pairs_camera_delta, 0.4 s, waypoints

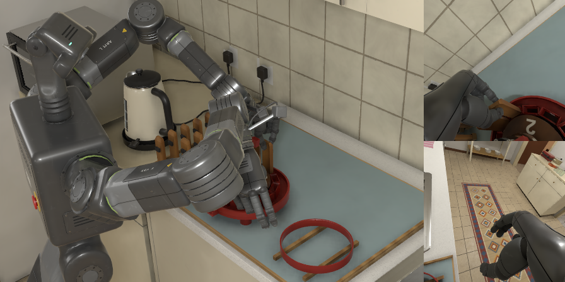R 117 145 1461, 34 79 51, 1 54 -84, 59, tips 15 10 125, 23 84 125, 6 83 126, -10 40 66, -22 39 59. L 148 7 1888, 8 83 55, -77 40 -50, 0, tips 16 -36 124, 16 -58 125, 7 -45 63, -10 -43 56, -22 -42 51. Base. Camera 1186, -7 -84 -53

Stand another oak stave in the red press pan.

R: position x=+0 y=+0 z=+0 thumb thumb_x=+0 thumb_y=+0 thumb_z=+0 middle middle_x=+0 middle_y=+0 middle_z=+0 ring ring_x=+0 ring_y=+0 ring_z=+0 little little_x=+1 little_y=+0 little_z=+0 | L: position x=+0 y=+0 z=+0 grip=+5 thumb thumb_x=+0 thumb_y=+3 thumb_z=+0 index index_x=-1 index_y=-4 index_z=+0 middle middle_x=+0 middle_y=+0 middle_z=+0 ring ring_x=+0 ring_y=+0 ring_z=+0 little little_x=+0 little_y=+0 little_z=+0 | base forward=+0 left=+0 turn_left=+0.0
